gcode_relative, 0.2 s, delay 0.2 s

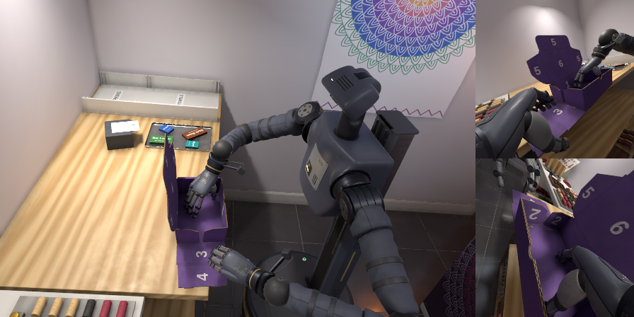R 484 -51 865, 3 2 -100, 70 71 3, 96, tips 15 -11 123, 22 106 124, 4 105 125, -13 107 122, -28 103 103. L 431 212 902, 14 -62 -78, -77 43 -48, 70, tips 15 -5 125, 21 -89 126, 4 -89 125, -12 -90 121, -28 -91 108. Base. Camera 587 858 1834, -18 -76 -62, -98 15 9

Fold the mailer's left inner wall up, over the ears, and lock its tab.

T1 M100 (thumb) -0.1 -1.2 -0.8
T1 M100 (middle) 0.8 1.3 0.8
T2 G91 G1 X-2.8 Y22.3 Z-12.0 A-1.1 B-6.9 C3.2 S69.7
